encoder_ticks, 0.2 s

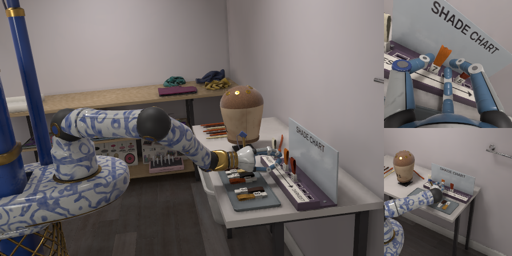R joints 46 82 51 100 -17 -63 43, 750 -83 87, 99 -11 -7, -11 -99 1, 25, tips 0 -38 147, 10 6 146, -10 6 147. Torso joints 466. Camera 229 -1185 578, 19 94 -29, 97 -22 -8
2569,2977,2623,3186,1850,1336,2539,25,0,-38,147,10,6,146,-10,6,147,466

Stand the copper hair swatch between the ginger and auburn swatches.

2543,2823,2574,3284,2039,1401,2364,25,0,-38,147,10,6,147,-10,6,147,466
